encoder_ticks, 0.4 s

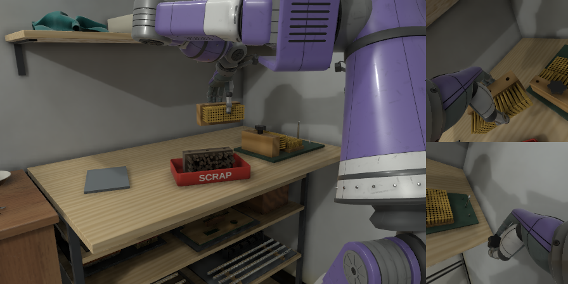R joints 52 33 -32 132 15 -113 58, 451 -170 958, 0 0 -100, 95 -31 0, 19, tips 16 23 124, 15 68 125, 7 45 63, -10 43 56. L joints 121 63 -107 119 51 -70 80, 512 255 980, -1 0 -100, -97 -26 0, 72, tips 16 -5 125, 21 -92 126, 4 -92 125, -13 -92 121. Torso joints 453. Base. Camera -598 416 1158, 96 -11 -26, -12 -99 -1
2638,2420,1681,3548,2221,762,2708,19,16,23,124,15,68,125,7,45,63,-10,43,56,3420,2766,832,3401,2625,1253,2964,72,16,-5,125,21,-92,126,4,-92,125,-13,-92,121,453,0,0,2048

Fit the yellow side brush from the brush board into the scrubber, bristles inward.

2638,2421,1682,3549,2222,761,2708,3,18,43,119,17,49,119,7,45,63,-10,43,56,3417,2597,838,3279,2707,1407,2755,57,15,-41,119,20,-73,126,4,-80,124,-13,-85,121,452,0,0,2048
